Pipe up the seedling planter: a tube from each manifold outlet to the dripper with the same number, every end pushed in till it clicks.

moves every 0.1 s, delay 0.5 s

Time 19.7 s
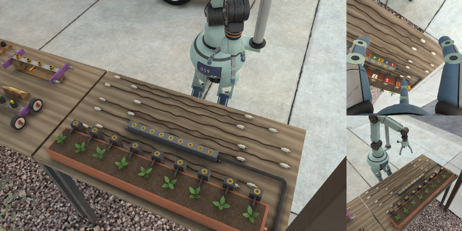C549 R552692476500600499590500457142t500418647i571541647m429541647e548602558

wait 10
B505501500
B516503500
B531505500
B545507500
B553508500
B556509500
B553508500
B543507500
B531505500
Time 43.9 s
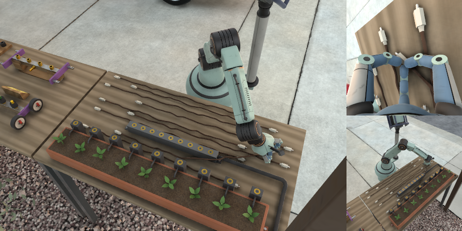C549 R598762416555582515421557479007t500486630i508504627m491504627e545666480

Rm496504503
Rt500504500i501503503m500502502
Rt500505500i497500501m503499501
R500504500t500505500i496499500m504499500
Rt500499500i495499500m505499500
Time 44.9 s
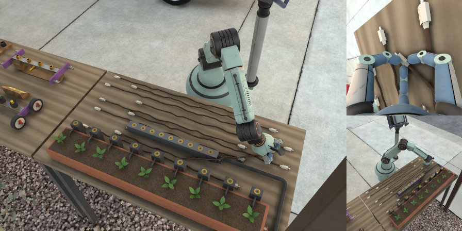C549 R598762416555582514421557478016t500484633i515507633m486507633e545666479

R500485500t500504498i495498496m506497496
R500485500t500504498i494497496m507497496
R500490500t500504498i493497495m508496495
Ri492496495
Rt500504498i492496494m509495494
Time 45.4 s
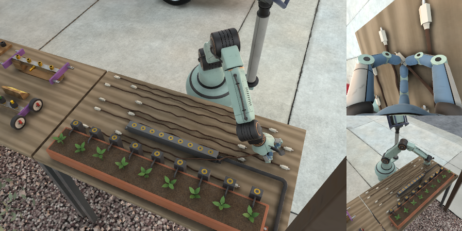C549 R598761416555582515421557478011t500484632i511505632m488506632e545666480

R500500500t500504498i491496494
hold
R500493500499500501500
R500484500498500503500
R499475500497499506500
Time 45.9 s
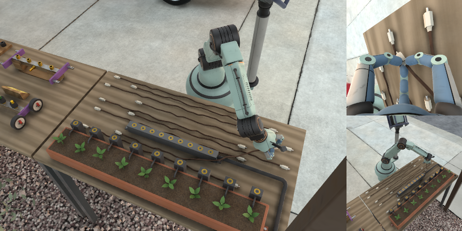C549 R598755416555582515421557478009t500487631i511505633m489506632e545664482

R498468500496498508500
R493459500494497511500
R485455500493497513500
R476453499492496514500t500503499i492496494m508495494
R468454498491496514500
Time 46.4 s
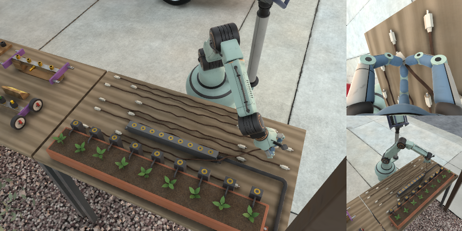C549 R598751416554583514420555478009t500488630i511505633m489506633e545662484

R460463498490495514500
R452475498490495514500
R447488497490495514500
R444499497489495515500
R444507498489494514500
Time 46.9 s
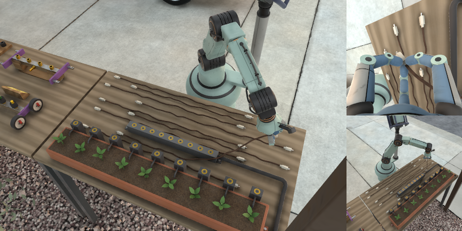C549 R591730416534594506412534468009t500488630i511505633m489506633e545655494

R445511498489494514500
R447515497488494513500
R451518497488494512500
R460522497490495511500
R469526496491496510500
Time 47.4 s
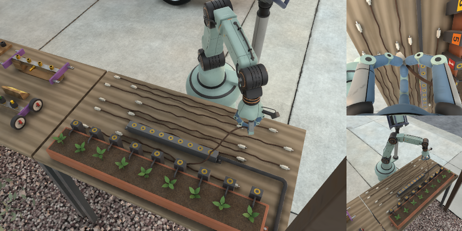C549 R563718415508599490410503457009t500488630i511505633m489506633e540648506

R480528495493496508500
R489527495495497505500
R495523496497498503500
R497517498
R498509499499500501500
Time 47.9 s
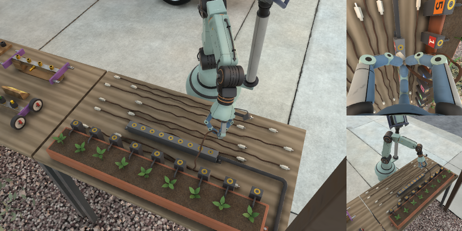C549 R535726414487594470418473450009t500488630i511505633m489506633e535645517

hold
hold
hold
hold
hold
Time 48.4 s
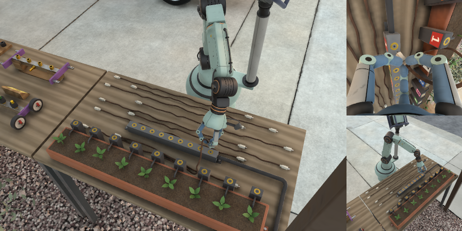C549 R529739412480590462423462449009t500488630i511505633m489506633e535646515

hold
hold
R502504499
R504507499
R505508499t500504499i491496494m509495494
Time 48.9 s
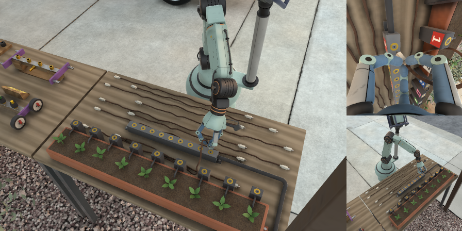C549 R529739412480590461423461449009t500488630i511505633m489506633e535646514

R504508499
R500508499
R497507499t500504498i491495493m510495493
R496506500
R496506500
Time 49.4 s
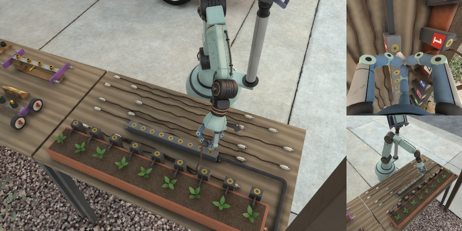C549 R529741411480590461423461449009t500488630i511505633m489506633e535646513

R500504500504499503500
R505503500509498506500
R509503500511498507500
R509504501511498507500
R505504501
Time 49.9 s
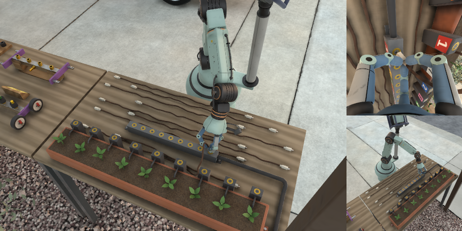C549 R529745411480590461423461449008t500488631i511505633m489506633e535647511

R502503501
R500503501501500500500
hold
hold
hold
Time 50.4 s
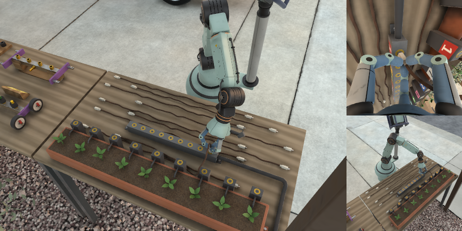C549 R532746411473592473428462441008t500489630i511506633m489506633e537649505

hold
hold
hold
R500505500t500505497i488494492m511494492
R499506500t500508495i484492488m515491488
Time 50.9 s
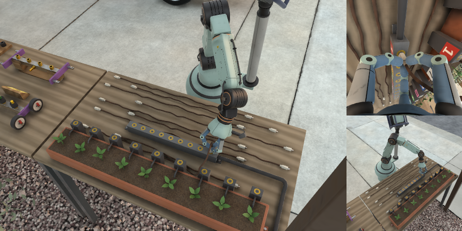C549 R532746412472593475429463440008t500488631i511506633m489506633e538649504

R499508500t500509495i483491487m516491487
R499510500m516490487
R499511500
R499511500
R500510500
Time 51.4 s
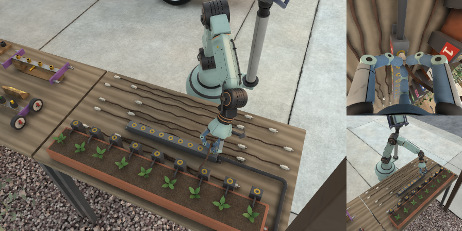C549 R532746412472593475429462440008t500488631i511506633m489506633e538649504

R500512500
R499514500
R499515500
hold
hold
